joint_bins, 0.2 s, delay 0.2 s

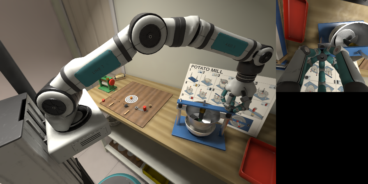R joints 28 56 56 0 68 -90, 684 -334 1223, 0 0 -100, 47 88 0, 23, tips 0 -19 146, 20 -7 146, 12 16 146, -12 15 146, -19 -5 146. Torso joints 955. Base. Camera 96 -456 1650, 44 70 -56, 81 -58 -10

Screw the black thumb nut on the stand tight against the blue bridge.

128 128 128 128 128 209 13 128 128 128 128 128 128 128 128 128 128 128 128 128 128 128 128 128 128 128
